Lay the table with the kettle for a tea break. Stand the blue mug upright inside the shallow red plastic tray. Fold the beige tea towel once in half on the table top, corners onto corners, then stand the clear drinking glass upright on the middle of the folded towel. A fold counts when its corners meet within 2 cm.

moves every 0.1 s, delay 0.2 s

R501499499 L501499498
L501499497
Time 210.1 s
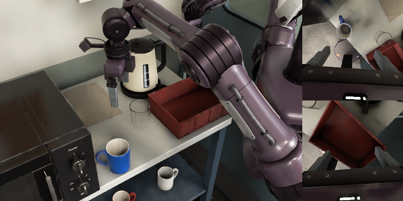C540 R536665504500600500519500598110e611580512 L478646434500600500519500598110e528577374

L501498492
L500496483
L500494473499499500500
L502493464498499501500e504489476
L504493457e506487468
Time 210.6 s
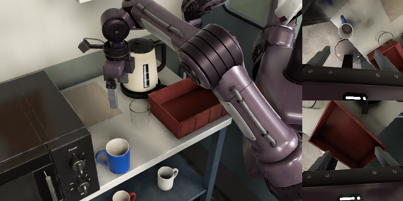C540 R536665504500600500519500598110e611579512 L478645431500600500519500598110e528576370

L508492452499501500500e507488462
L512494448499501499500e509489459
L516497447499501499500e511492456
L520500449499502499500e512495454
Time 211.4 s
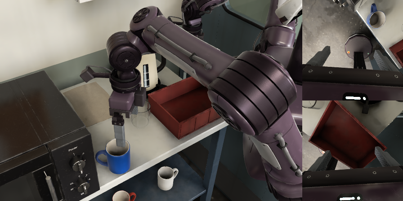C540 R536665504500600500519500598110e611580512 L489642389500600498523502597110e538568327

L522508475501505500500
L518507482500504499500
L514506488500503499500
L508504493
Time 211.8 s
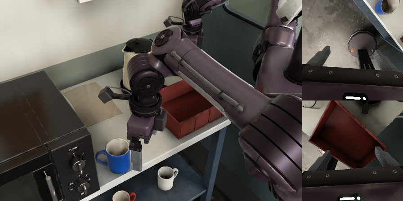C540 R537665504500600500519500598110e611579512 L499646377500600500529500596110e543571315

L504501497
hold
hold
hold
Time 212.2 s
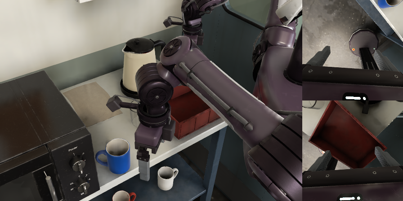C540 R536665504500600500519500598110e611579512 L502648374500600500532500595110e544573310

hold
hold
L502499498
hold
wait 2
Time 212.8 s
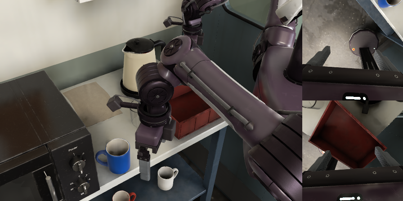C540 R536665504500600500519500598110e611579512 L503647374501600500532500595110e544573310

R501500499
R499501498499499501500
R495505495498496503500
R490508492497493505500e496512511
R485512488495491506500e495518517
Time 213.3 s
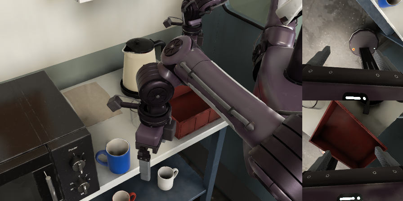C540 R536665503499600499517501598110e611580513 L503647374501600500532500595110e545573310

R481514485494490509500e495523519
R478515481493488511500e496528521
R474515476492487513500e495533522
R471514472491488515500e494538522
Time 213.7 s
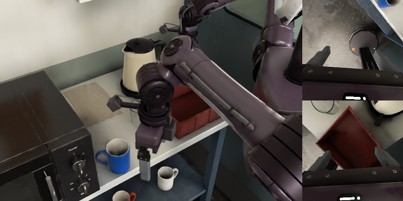C540 R528671498488599490502510599110e609587519 L503647374501600500532500595110e545573310

R470511469490489517500e495543521
R469507467490489519500e495546518
R470504466490491519500e494547514
R471500467490494519500e496548511
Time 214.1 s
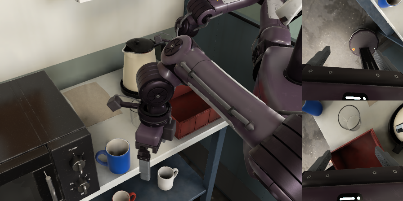C540 R514677485469591472480522595110e607604529 L503647374500600500532500595110e545573310

R472495469490496519500e496550508
R475491471491497518500e495547504
R478490475492499516500e496542500
R481489480492501514500e497539498
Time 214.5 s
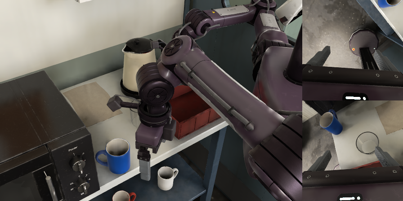C540 R501677471449574456464528589110e605625534 L503647374500600500532500595110e545573310

R485489485493502512500e498533496
R489491488495502509500e498527496
R492492491496501507500e497520496
R496495495497501505500e498513496
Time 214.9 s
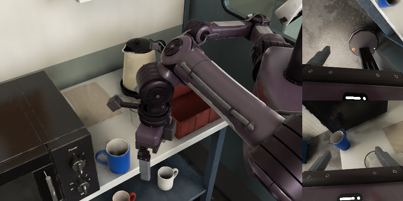C540 R493673463435557449459530586110e604642533 L503647374500600500532500595110e545573310

R499497498
hold
hold
hold
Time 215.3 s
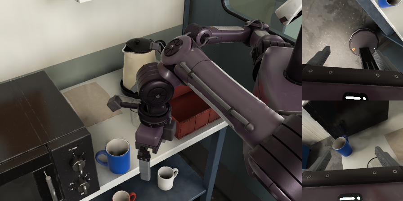C540 R490671462431551449459531586110e604648532 L503647374501600500532500595110e545573310

hold
hold
R503499499
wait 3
R499499495502500498500e488502501
R497499490503500496500
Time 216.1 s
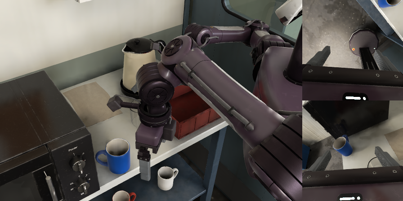C540 R491671461431551448459531586110e604648532 L503647374500600500532500595110e545573310

R495498488504500496500
R494499485505499494500
R493498481507499493500
R491497479508499492500
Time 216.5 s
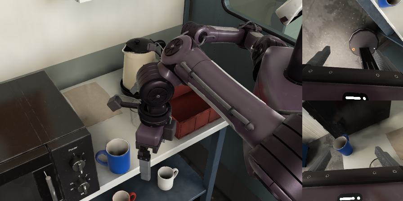C540 R489671458434556451460529587110e595652531 L503647374500600500532500595110e545573310

R489496476509499490500e432499481
R489495472510499489500e432481480
R489495473510499490500e442463482
R490496476509499490500e456451486
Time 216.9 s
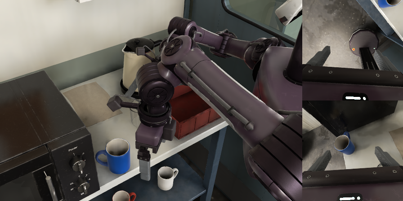C540 R485670449443570456462525589110e569657525 L503647374500600500532500595110e545573310

R492498477509498489500e461445481
R492500478510498488500e464445475 Le497498501
R492502480511499488500e468449470
R493504483511499488500e473456466
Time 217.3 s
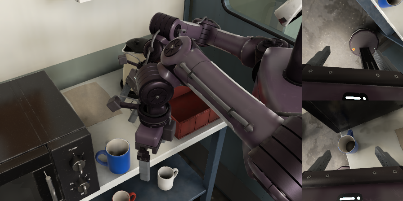C540 R480669438457584467463518591110e547637517 L503647374500600500532500595110e545573310

R495506486510498488500e478461464
R497508489510498488500e482465462
R499510491510499488500e484469459
R499511492510499488500e485474455
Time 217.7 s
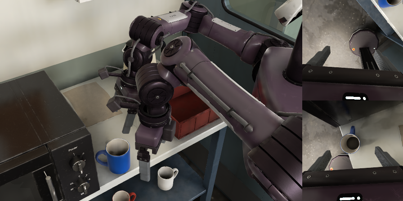C540 R476672429477596482464509593110e533612498 L502647373501600500532500595110e545573310

R499517493509498489500e487481456
R499526494508498490500e489490459
R500527496505499493500e492497469
R501523499502500497500e496500484
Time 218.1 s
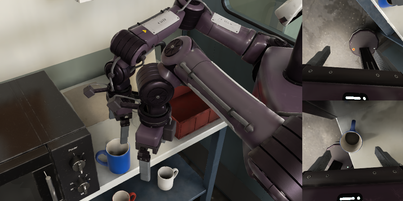C540 R475679426495600497462501593110e528603479 L503647373500600500532500595110e545573310

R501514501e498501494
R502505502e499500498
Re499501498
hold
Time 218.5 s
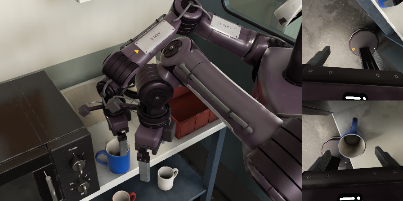C540 R474688425500600500462500593110e527603475 L502647373501600500532500595110e545573310

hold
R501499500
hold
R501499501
